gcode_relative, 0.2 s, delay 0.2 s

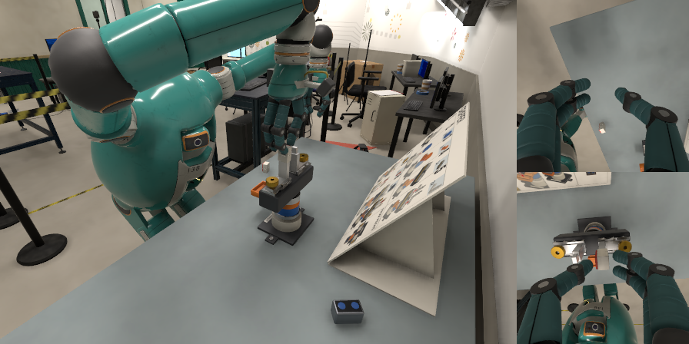R 493 -156 231, -3 -1 -100, -20 -98 1, 26, tips 0 -22 145, 12 21 147, -12 21 147. L 436 299 163, 1 0 -100, 89 -46 1, 32, tips 0 25 146, 12 -24 146, -12 -25 146. Base. Camera 651 -602 433, -38 78 -50, 90 43 -2

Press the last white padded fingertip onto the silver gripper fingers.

T1 G91 G1 X-22.3 Y35.8 Z-17.4 A0.0 B0.0 C1.4 S35.9
T1 M100 (thumb) 0.0 -2.3 0.0
T1 M100 (index) 0.0 2.5 0.0
T1 M100 (middle) 0.0 2.4 0.0
T2 G91 G1 X0.0 Y0.0 Z0.0 A0.0 B0.0 C0.0 S33.2
